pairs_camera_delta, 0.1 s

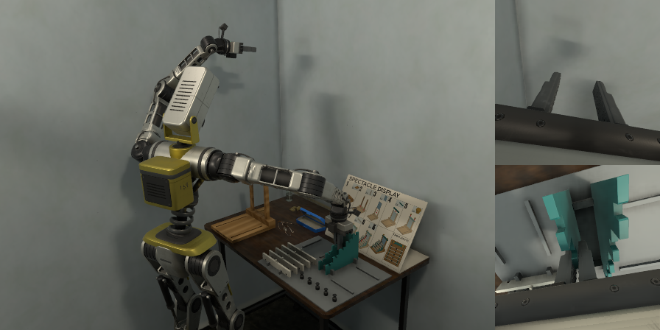R 372 331 1801, 5 94 33, 56 25 -79, 5. L 11 -519 1969, 83 -6 56, 55 25 -80, 48. Base. Camera 1018, -6 -94 -33

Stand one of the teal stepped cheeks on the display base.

R: position x=-1 y=-8 z=-3 grip=-5 | L: position x=+0 y=+0 z=+0 | base forward=+0 left=+0 turn_left=+0.0
